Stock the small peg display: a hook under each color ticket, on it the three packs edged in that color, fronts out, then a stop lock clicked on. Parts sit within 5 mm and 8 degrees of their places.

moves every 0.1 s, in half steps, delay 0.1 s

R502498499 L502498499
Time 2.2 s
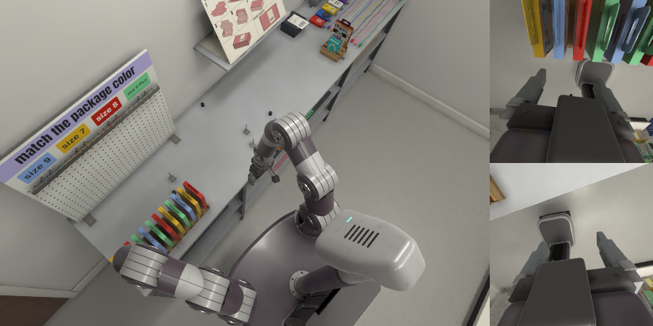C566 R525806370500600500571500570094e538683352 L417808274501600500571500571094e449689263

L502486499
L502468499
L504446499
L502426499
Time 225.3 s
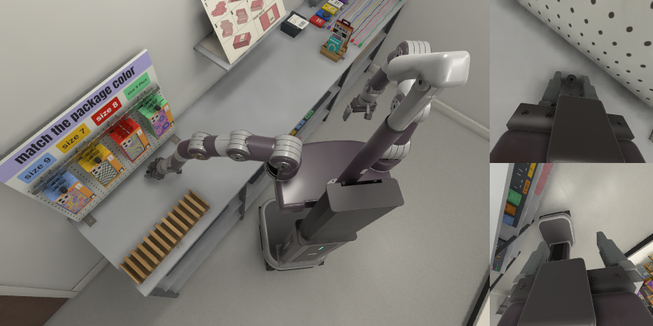C566 R638806446500600500599500511094e638683423 L391858391431572511515500599040e467757378

L502498499500500500460
hold
hold
hold
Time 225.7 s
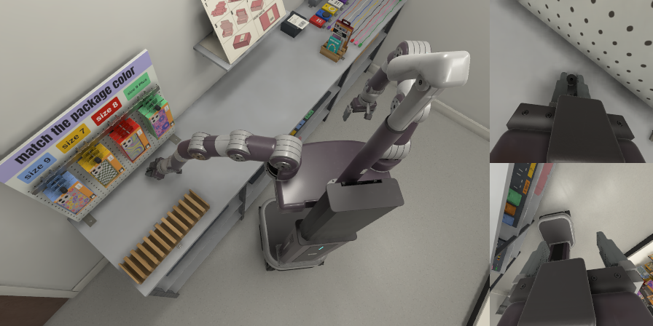C566 R638806445500600500599500511094e638683423 L391858391431572511515500599018e468757378

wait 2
L514478496
L528460497500502500500
L551446503496510493500
L573444511489518482500
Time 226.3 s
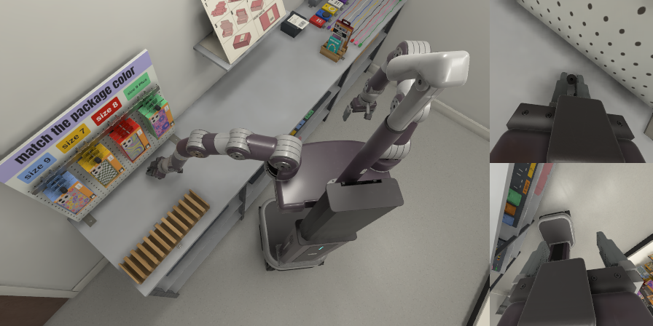C566 R638806446500600500599500511094e638683423 L393854391431572511516500599018e467751378

L587466530480530470500
L596494547472542464500
L601510553471550460500
L606512554470552456500
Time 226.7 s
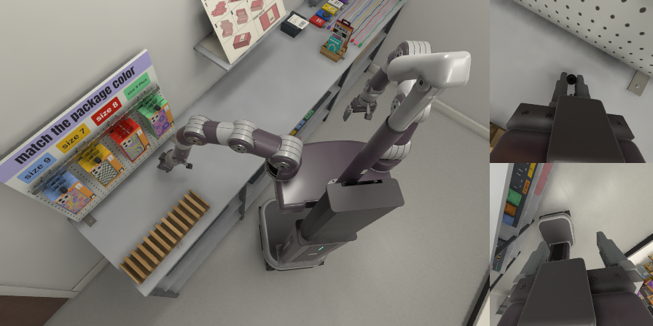C566 R639806445500600500599500511094e638683423 L411847397448585513537508592018e467733383

L611510544471550456500
L616504539473550455500
L620500536475552455500
L617496533476552457500
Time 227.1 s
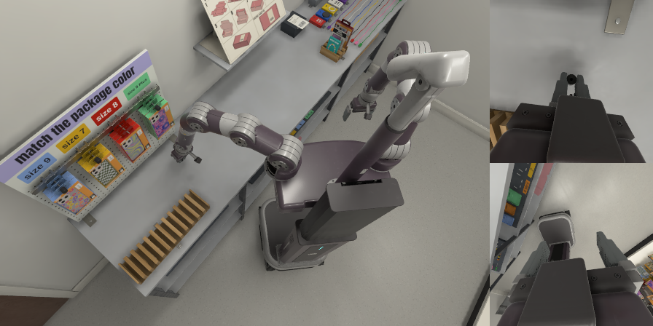C566 R638806446500600500599500511094e638683423 L434849407482598507571508570018e471728392

L614494529474554459500
L609490528473556462500
L603490528473558468500
L594492524471560477500
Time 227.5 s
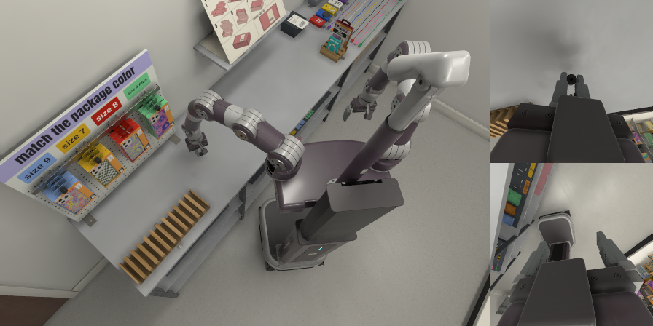C566 R638806446500600500599500511094e638683423 L458848415512599489593493535018e477727405

L583494515468560488500
L572496505464560497500
L556500493465560507500
L540500487469560515500
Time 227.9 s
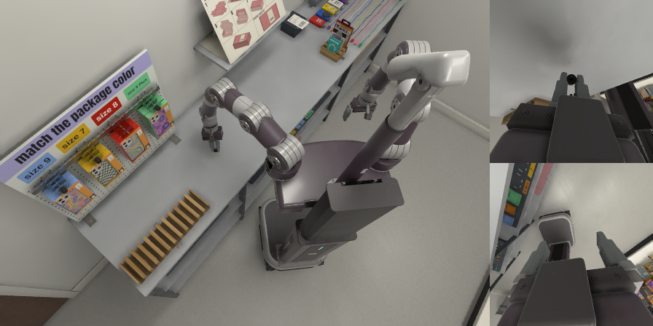C566 R639806446500600500599500511094e638683423 L476847418510591460599486493018e490730420

Re499500498 L526498482472560520500e570512553
L518496481476560525500
L512498482482562526500
L509500487489562522500
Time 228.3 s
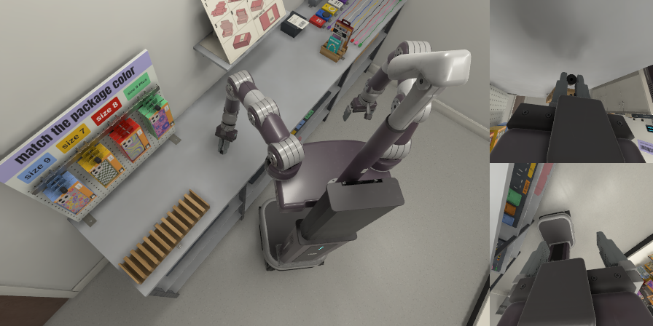C566 R639806446500600500599500511094e638683422 L482847415475579444587493452018e505733432

L511516493494554516500
L512532497498542509500
L508540498501524504500
L503538497
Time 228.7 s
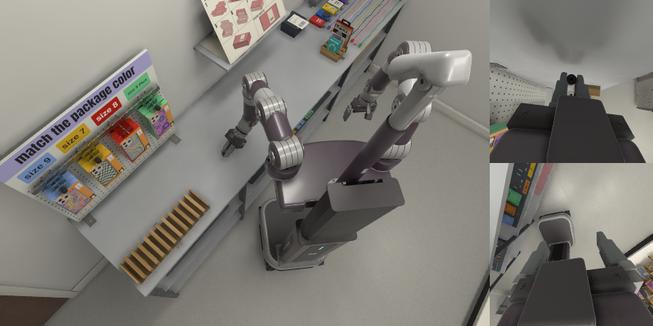C566 R639806445500600500599500511094e638683422 L484850414445571456562499422018e517739436

L499526498
L499512498
L499504498
hold
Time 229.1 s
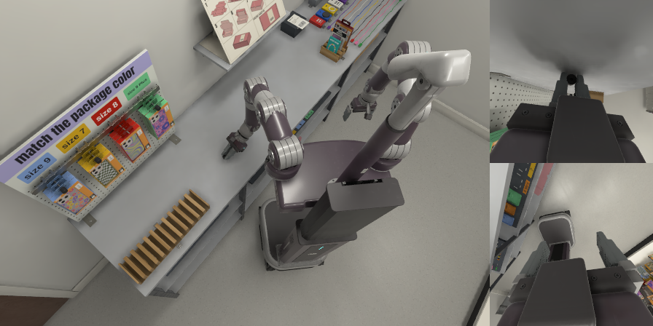C566 R639806446500600500599500511094e638683422 L484856414444571458559500419018e518745435

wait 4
L499498498
hold
hold
L499500498
L499502498500502500522
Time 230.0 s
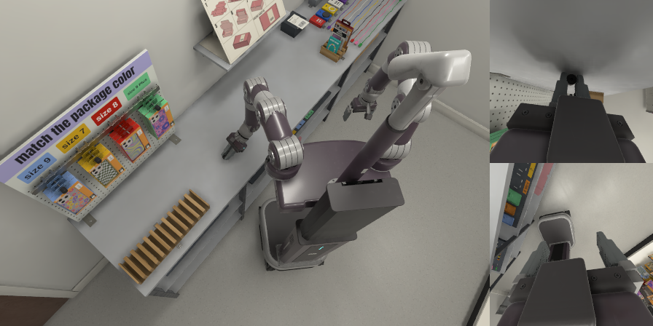C566 R639806446500600500599500511094e638683422 L484857413444571458559500420018e518746435

hold
hold
hold
L501496496
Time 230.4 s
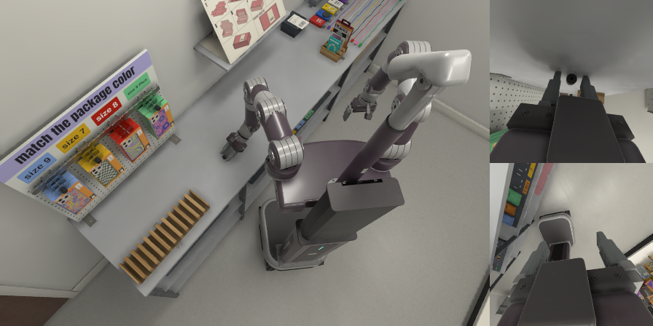C566 R639806446500600500599500511094e638683422 L484857414443571459559500419040e518746435

L501478496
L502458499501498498500
L501450502508496483500
L499454502518496468500
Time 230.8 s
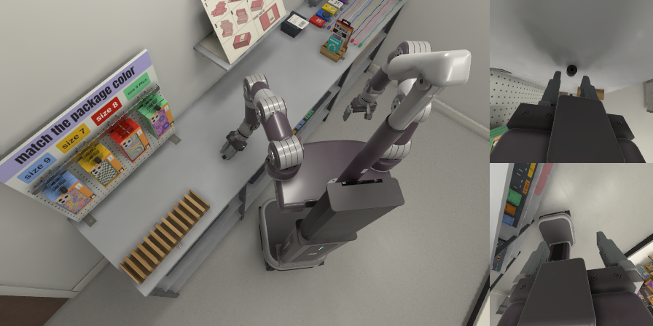C566 R639806446500600500599500511094e638683422 L484851414445573459559499419040e518741435

L500472500527494455500
L501492502533494447500
L503502503537494444500
L504504505541496445500
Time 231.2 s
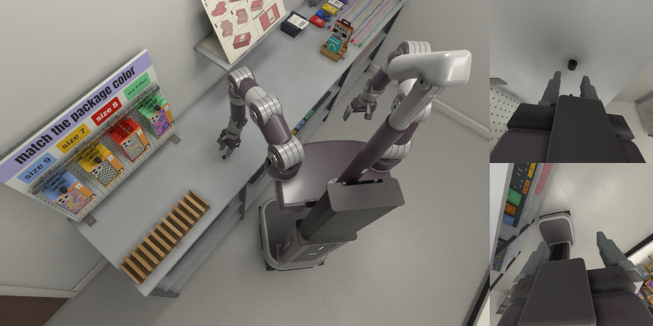C566 R639806445500600500599500511094e638683422 L484847414476594476562496421040e503724427

L504500505544498447500
L505496505546498448500
L505494503548498448500
L502490499548500448500
